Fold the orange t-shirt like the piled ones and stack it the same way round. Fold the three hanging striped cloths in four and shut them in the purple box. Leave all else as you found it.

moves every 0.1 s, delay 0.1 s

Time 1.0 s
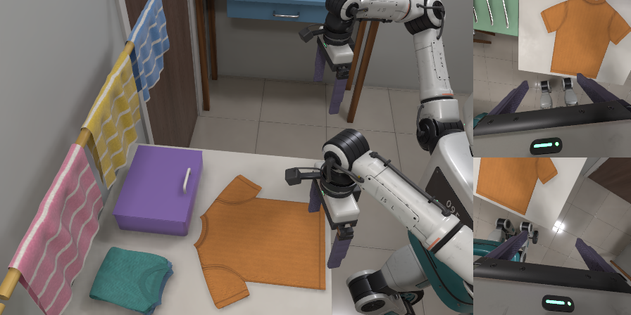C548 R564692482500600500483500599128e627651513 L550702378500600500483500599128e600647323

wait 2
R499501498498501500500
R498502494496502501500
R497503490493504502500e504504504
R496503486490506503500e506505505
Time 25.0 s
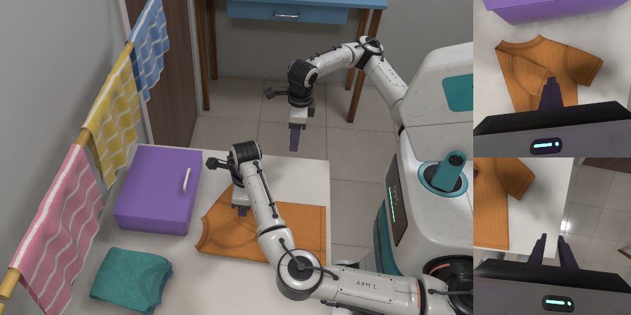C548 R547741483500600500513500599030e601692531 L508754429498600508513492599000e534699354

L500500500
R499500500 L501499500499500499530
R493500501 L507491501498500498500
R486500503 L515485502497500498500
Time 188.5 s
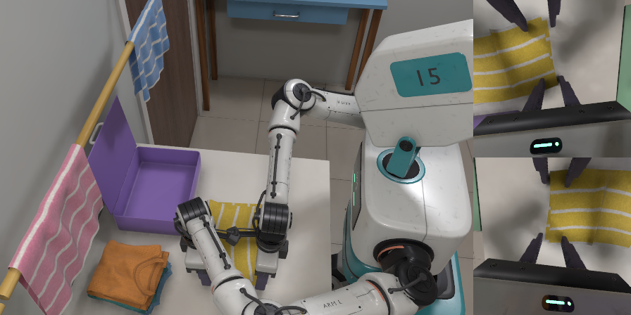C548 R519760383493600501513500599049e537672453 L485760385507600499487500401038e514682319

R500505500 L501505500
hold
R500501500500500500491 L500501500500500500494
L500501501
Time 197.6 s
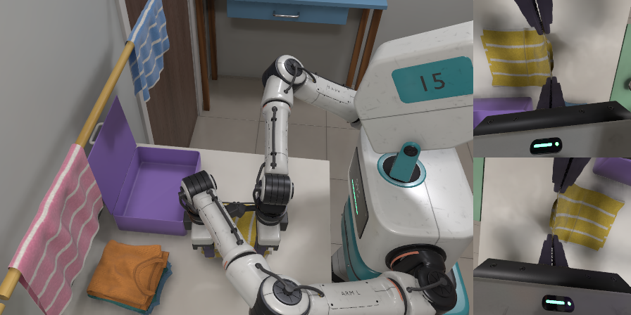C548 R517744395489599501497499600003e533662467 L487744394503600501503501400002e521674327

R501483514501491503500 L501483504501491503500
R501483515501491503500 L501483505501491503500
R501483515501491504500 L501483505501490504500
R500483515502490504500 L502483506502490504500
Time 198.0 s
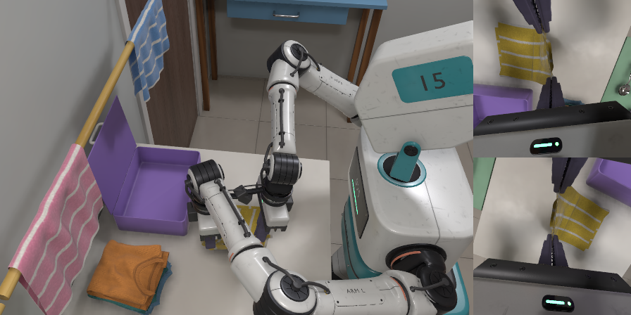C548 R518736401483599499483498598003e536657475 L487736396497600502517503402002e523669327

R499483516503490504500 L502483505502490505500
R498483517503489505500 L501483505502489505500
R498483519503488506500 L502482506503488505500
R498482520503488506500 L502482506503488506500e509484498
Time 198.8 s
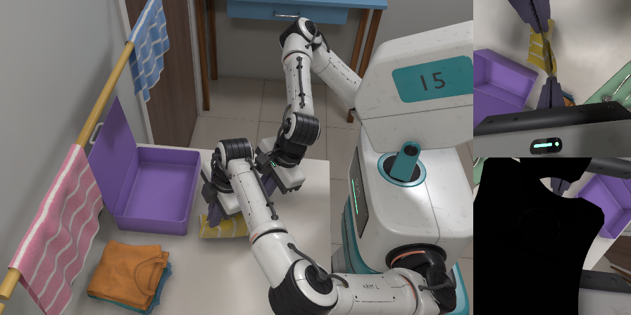C548 R515720418465594500450482585003e546652493 L489720401477597508550519415002e530658325

R495482520506488507500 L502482508505488507500
R494482520506488507500 L502482508505488507500
R494482520506488507500 L502482509506488508500
R493481521507488507500 L502481511507488508500e512484503
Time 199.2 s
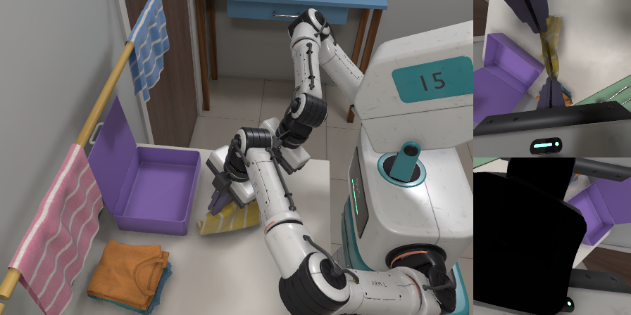C548 R513712427455589500438469572003e551652501 L490712405464593510562532428002e533653326

R492481521508488508500 L502481511507488508500
R490480521508488508500 L502481511507488508500
R490481521508489508500 L501482511508488508500
R490482520508490508500 L500482511508489508500
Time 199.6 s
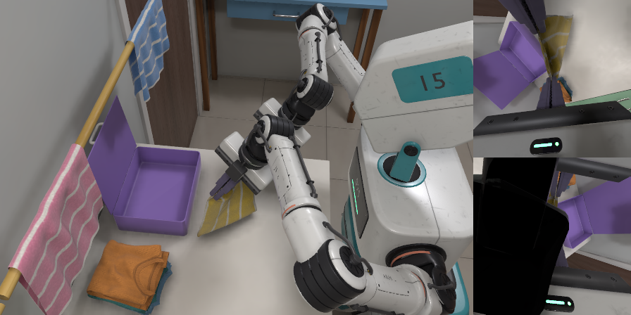C548 R508704436444583501431453555003e557654510 L491704410451586513569547445002e538646328

R490482519508490508500 L501483511508490507500
R489483518508491508500e513502513 L500484512507491507500
R489485516508492507500 L499485511507491507500
R489486515508493507500 L498486511507492507500
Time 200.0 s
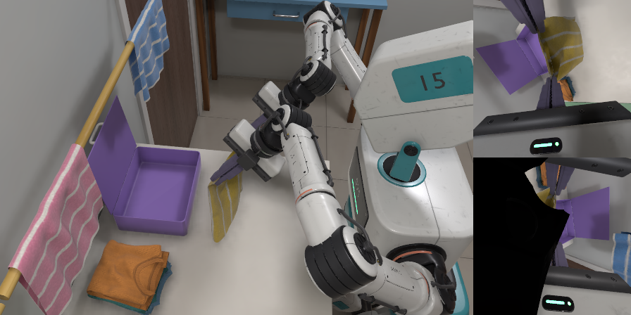C548 R504696444435576502430439538003e562655516 L491696416440579514570561462002e542642331

R487487515507493507500 L497487511507493507500
R486487514507493507500 L496487511508493507500e509492508
R485487514508494506500 L495487510508493507500e509492508
R485488513508494506500 L495488510507494506500e506494508
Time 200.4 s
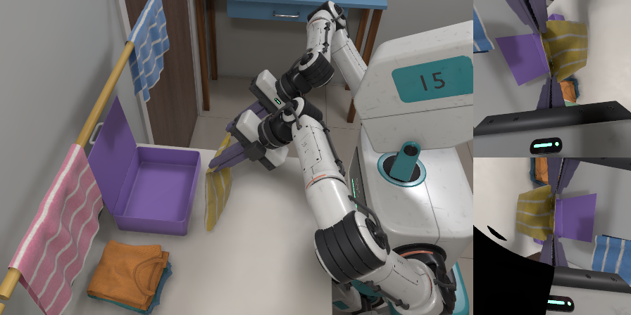C548 R498690450427569503434429523003e565658520 L489690420430570516566571477002e545638335

R485489512507494506500 L494489510507495506500e504496509
R486490512506495506500 L493489510507495506500e504496508
R488490511505496506500 L494491509506496505500
R490492509504498505500 L495492508504498504500
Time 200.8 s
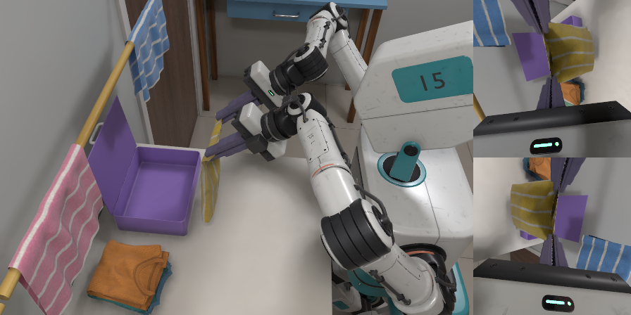C548 R491685456421561503439421510003e568661523 L486685425423561517561579490002e547636339

R492494507503499504500 L495493507502499504500
R495495505501499503500 L496495505501499503500
R497496504500500503500 L497497504501499503500
R498498502 L498498502
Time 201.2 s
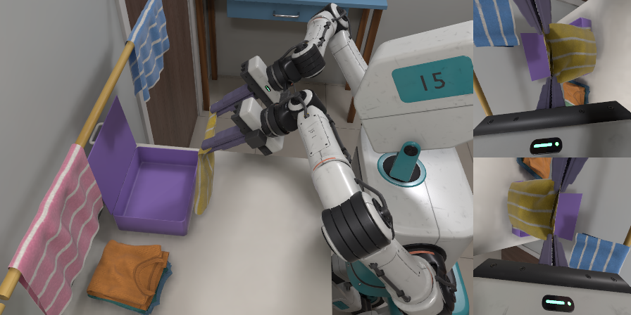C548 R489683458418558503443418508003e569662525 L485683427420558517557582493002e547636342

hold
hold
hold
hold
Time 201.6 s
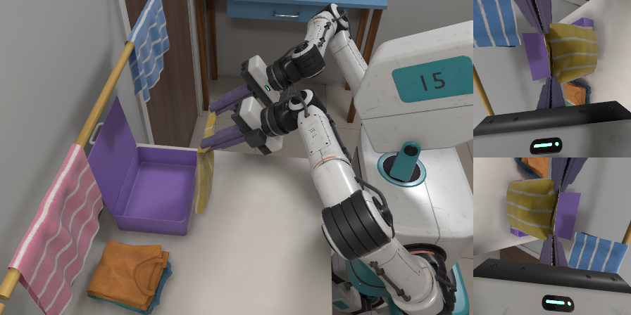C548 R489683458418557504443418508003e569662525 L485683428420557517557582493002e548636342

hold
hold
hold
hold
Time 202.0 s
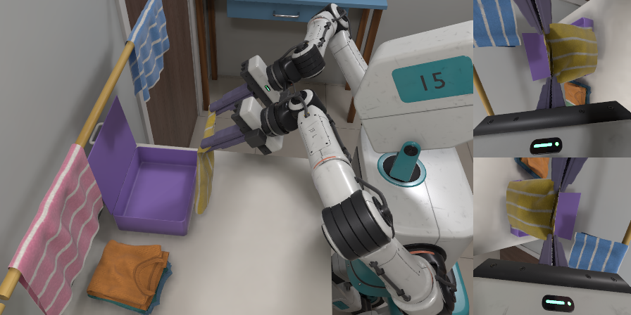C548 R489683458418557504443418508003e569662525 L485683428420557517557582493002e548636342

R495497501 L495497501
R491494503 L490494502
R489494503 L488494502
R488494503 L489495502
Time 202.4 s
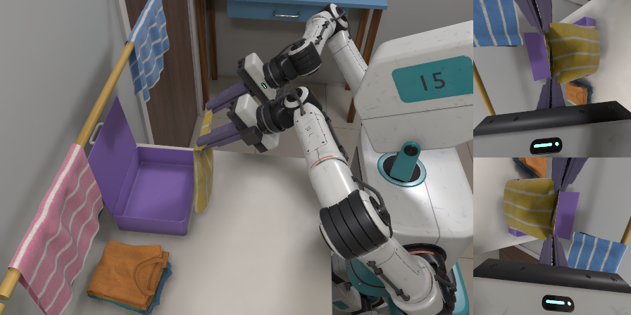C548 R485681459418557503443418508003e568662524 L481681428420558517557582493002e546637342

R488496503 L488496503
R488498503 L487497503
R486499503 L486499503
R485500503 L485500503e497503504
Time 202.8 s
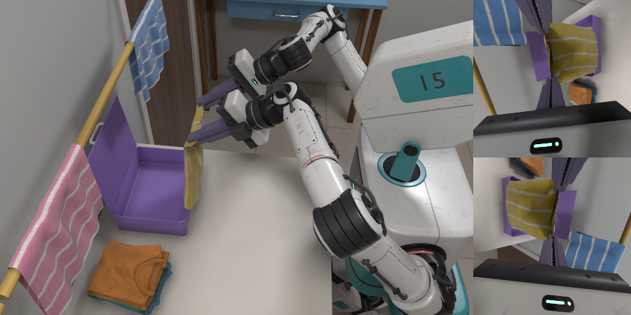C548 R480680460418557504443418508003e566663523 L476680430420558517557582493002e544639344

R484502503e497499497 L484501503
R483502503 L484502503
R484502503 L483503503
R485504503 L485503503
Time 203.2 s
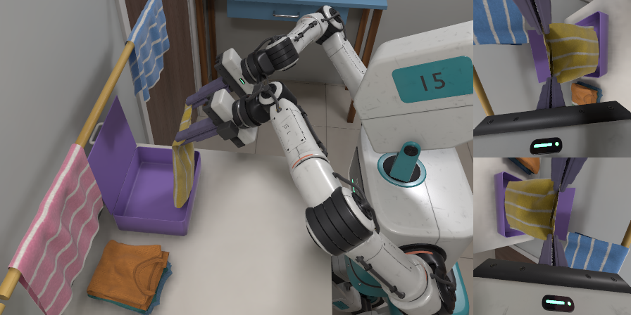C548 R472681462418557504443418508003e564663522 L468681431420558517557582493002e542641347

R488503502 L489504502
R493504501 L493505501
R496507501 L496507501
R499510501 L498509501
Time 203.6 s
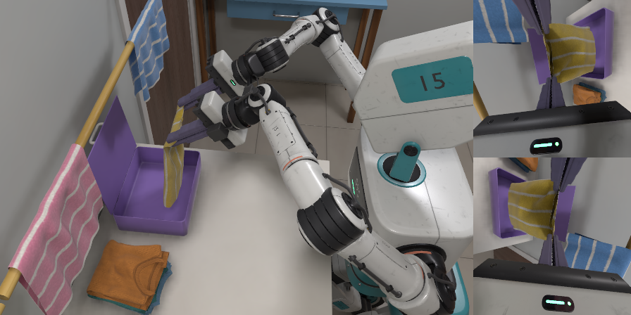C548 R468683462418557504443418508003e562664522 L465683432420557517557582493002e540643348

R500514500 L499514500
R500518500 L500518499
R499520500 L500520499e498502500
R500521500 L500521500e498502501
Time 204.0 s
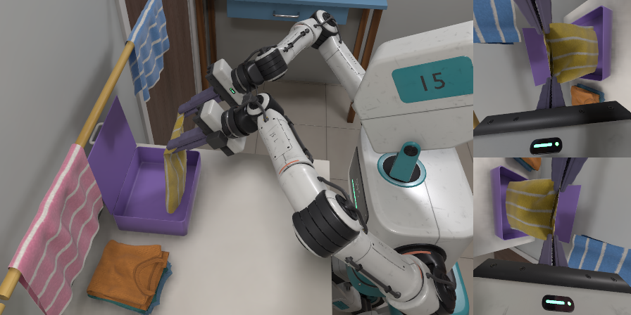C548 R468691462418557504443418508003e562667523 L464691432420557517557582493002e538644348

R500520501 L500519500e497503501
R499519500 L499518500e496504501
R498516500 L498516500
R497513501 L497514500
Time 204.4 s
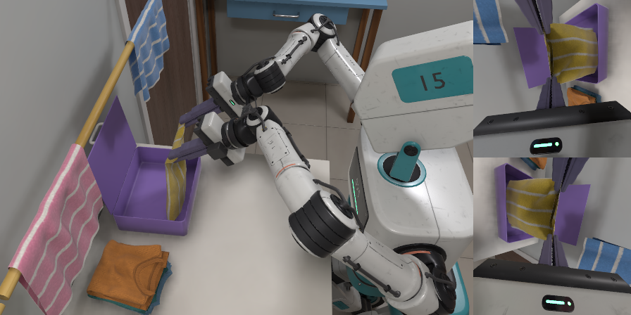C548 R468700462418557504443418508003e561670524 L464700432420557517557582493002e536646349

R495512501 L495512501
R493512501 L493512501
R491512501 L491512501
R489512502 L489512501
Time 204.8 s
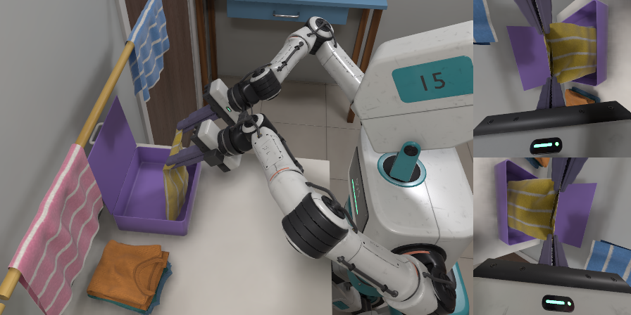C548 R465704463418557504443418508003e559673524 L461704432420557517557582493002e534649350

R487512502500500499500e495501497 L487512502
R485512502 L485512502500500499500
R485512502 L485513501
R485513502500500499500 L485513502500500499500
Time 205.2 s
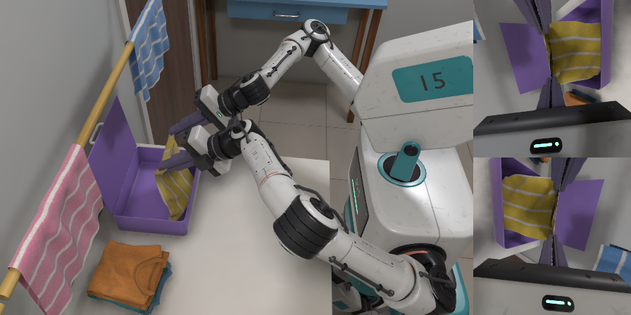C548 R458710464419558504442419508003e556674523 L454710433421558517558581493002e531653352

R484514502 L484514502e494510507
R483515502 L483514502e494510507
R483516503 L483515502e493512506
R482515502500500499500 L482515502500501499500e493514506
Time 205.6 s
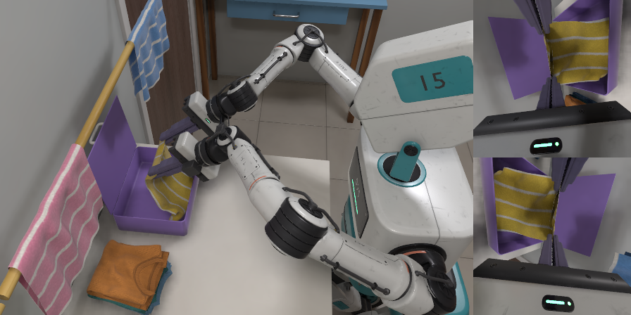C548 R451717465419559504441419508003e553677521 L447717434421559517559581492002e528658355

R483515502 L483516502
R485516502 L485516502
R488515502500500499500 L487515502500500499500
R489515501 L489514502
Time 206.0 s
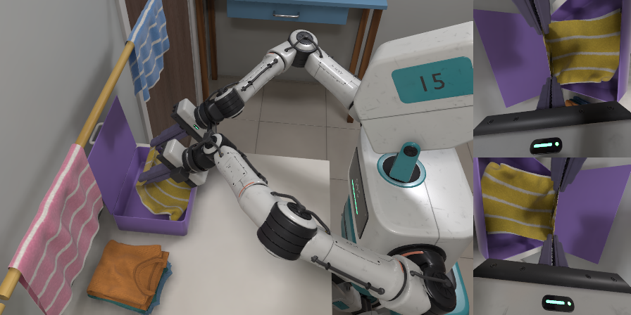C548 R443724466421561504440421508003e549680518 L439725435423561517561579492002e525665358

R489514501500500499500 L490514501500500499500
R490515502499500498500 L490514501500500498500
R491514501499499498500 L490514501500499498500
R492514501500500498500e495501495 L492514501500500498500
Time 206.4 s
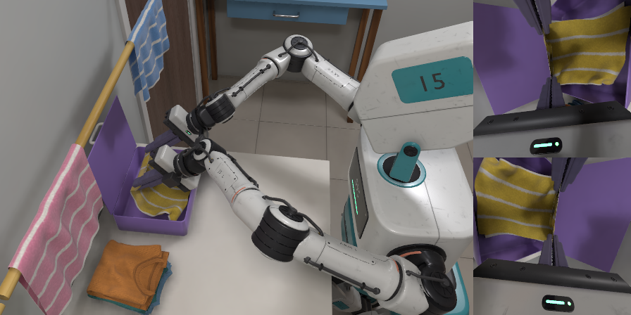C548 R439731466423563503437423508003e546683516 L435731436424563517563577492002e523671360

R493514501500500497500 L493514501500500497500
R494512500500500497500 L494513500
R497508501 L497508501500500499500
L499502500
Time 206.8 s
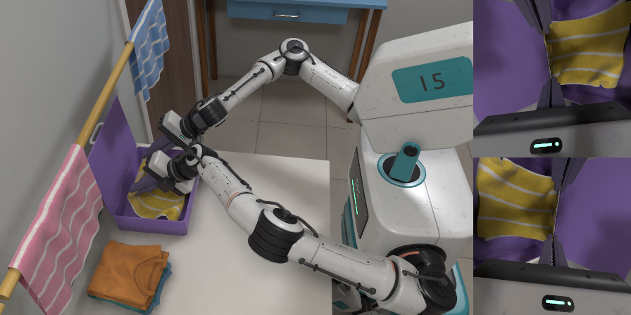C548 R437736467425566503435425508003e544683514 L433735436426565517565576492002e521675362

hold
hold
hold
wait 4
R502502500500500498500 L501502500499500498500
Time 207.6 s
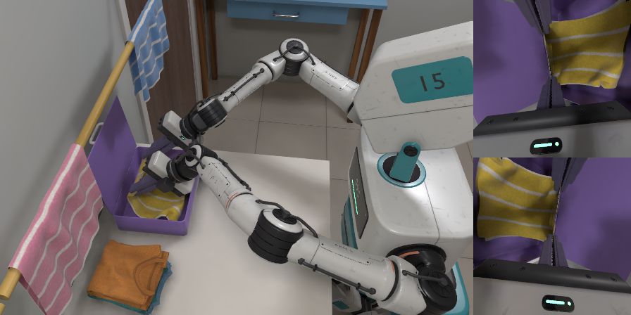C548 R437736467425566503435425508003e544683514 L433736436426566517565575491002e521675362

R504505500499500497500 L503505499499500496500
R505507499499500496500 L505507499500500495500
R506508499500500495500 L506507500500500495500
R507508499500500494500 L507508499499500495500
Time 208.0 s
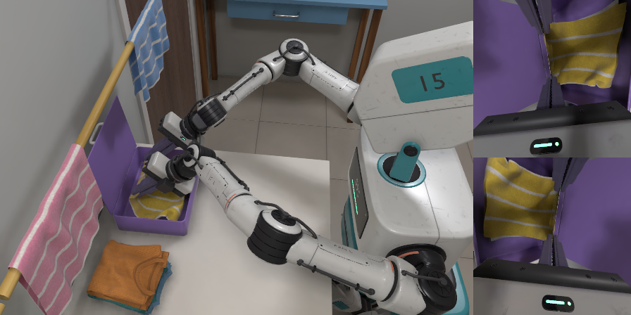C548 R439738466429570502430429509003e544683514 L435738435431570517570571491002e521676362

R508509499499500493500 L508509499499500494500
R509510499499500493500 L509510499499499493500e500502503
R510511499499500493500 L510511498499499492500e501500503
R511511499499500492500 L511511498499500492500e499503501
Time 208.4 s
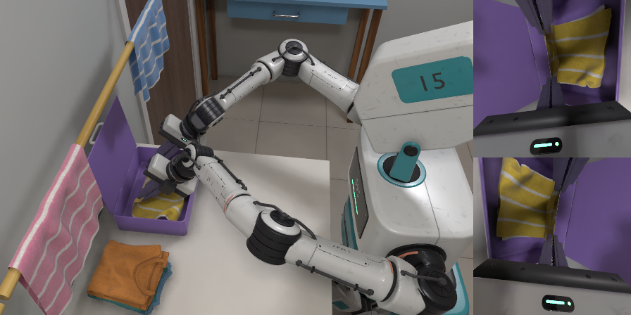C548 R443742466436577501423437510003e543683514 L439743435438577515577563490002e521677363

R511510499499500492500 L511510499499500492500
R511510499499500492500 L511510498499500492500
R511510499499500491500 L512510499499500491500
R511510498499500491500 L512510498499500491500
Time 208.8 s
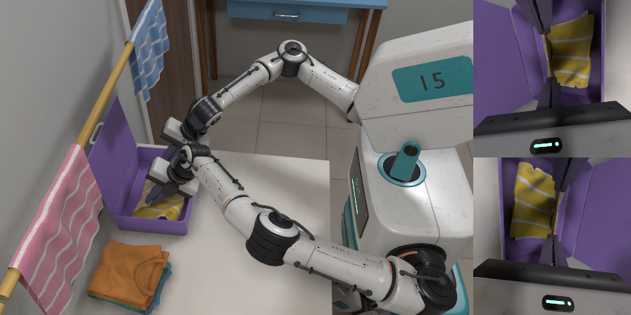C548 R448747465447585500416447511003e542684513 L444747434449585514584553489002e520680363

R512510498499500492500 L512511498498500492500
R512510499499500492500 L511509498498500492500
R511509499499500492500 L511509499499500492500
R510508499499500492500 L510508499499500492500
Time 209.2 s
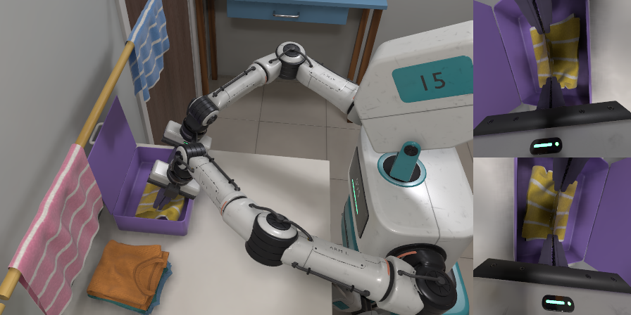C548 R453751464458591498410458512003e541685512 L449751434460591512590541488002e520683365

R511508499499500492500 L510508498499500493500
R510507499499500493500 L511507499499500493500
R509506498499500494500 L510506499499500493500
R508506499500500494500 L508506499499500494500
